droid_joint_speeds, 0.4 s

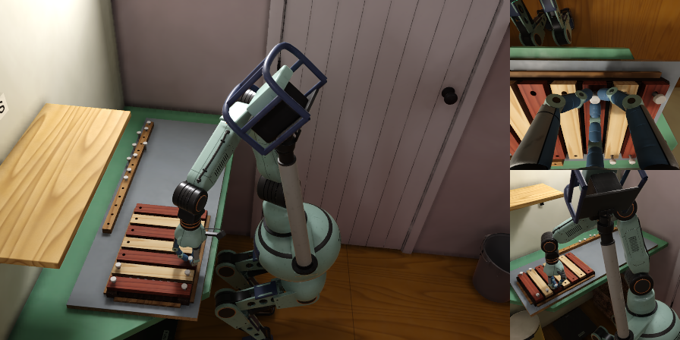R joints -52 -1 111 -13 61 3, 268 296 72, 1 1 -100, 58 81 2, 11, tips 0 -13 146, 11 6 147, -12 7 146. Torso joints 56. Base. Camera 182 1256 1262, -7 -76 -65, -100 3 6

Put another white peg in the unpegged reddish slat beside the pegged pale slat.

[-0.01, -0.01, -0.02, 0.00, 0.03, 0.00, 0.86, 0.000, -0.044, 0.015, 0.047, 0.028, 0.021, -0.045, 0.028, 0.018, 0.000, 0.000, 0.000, 0.000]
